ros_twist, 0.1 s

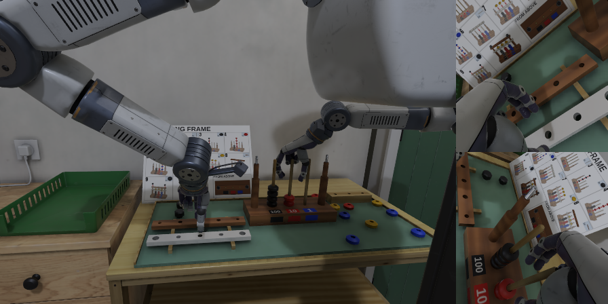R 450 -1 149, 0 0 -100, 64 77 0, 45, tips 15 17 124, 24 76 125, 6 77 125, -10 41 61, -22 40 56. L 328 287 77, 0 0 -100, -100 0 0, 46, tips 15 -16 124, 24 -77 125, 7 -77 125, -10 -40 66, -22 -39 60. Base. Camera -254 295 411, 96 -13 -25, -13 -99 2

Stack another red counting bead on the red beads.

right_twist: {linear: {x: 0.000, y: 0.000, z: 0.131}, angular: {x: 0.00, y: 0.00, z: 0.17}}
right_gripper: {position: 0.045}
right_thumb: {thumb_x: 0.000, thumb_y: 0.000, thumb_z: 0.000}
right_index: {index_x: 0.000, index_y: 0.000, index_z: 0.000}
right_middle: {middle_x: 0.000, middle_y: 0.000, middle_z: 0.000}
right_ring: {ring_x: 0.000, ring_y: 0.000, ring_z: 0.000}
right_little: {little_x: 0.000, little_y: 0.000, little_z: 0.000}
left_twist: {linear: {x: 0.000, y: 0.000, z: 0.000}, angular: {x: 0.00, y: 0.00, z: 0.00}}
left_gripper: {position: 0.046}
left_thumb: {thumb_x: 0.000, thumb_y: 0.000, thumb_z: 0.000}
left_index: {index_x: 0.000, index_y: 0.000, index_z: 0.000}
left_middle: {middle_x: 0.000, middle_y: 0.000, middle_z: 0.000}
left_ring: {ring_x: 0.000, ring_y: 0.000, ring_z: 0.000}
left_little: {little_x: 0.000, little_y: 0.000, little_z: 0.000}
cmd_vel: {linear: {x: 0.000, y: 0.000}, angular: {z: 0.00}}
